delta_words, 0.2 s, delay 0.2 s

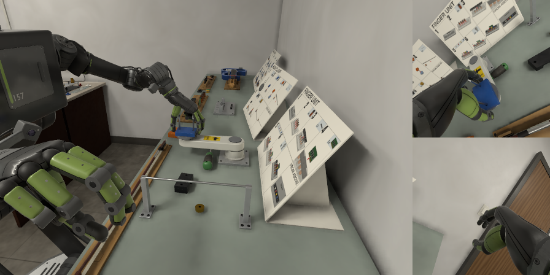R -102 191 204, 74 64 -20, 61 -77 -19, 36, tips 15 21 124, 24 72 125, 6 73 125, -10 40 66, -21 39 60. L -69 364 856, -1 100 -1, -99 -1 14, 80, tips 15 1 124, 24 -94 125, 6 -94 126, -10 -41 64, -22 -40 58. Base. Camera 470, 1 42 91, 100 -1 0

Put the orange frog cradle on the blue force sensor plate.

R right 0 close 1t500500501i500500500m500500500r500501500l500500500 L up 23 close 1t500500500i500500500m500500500r500501501l500501501 B500500500
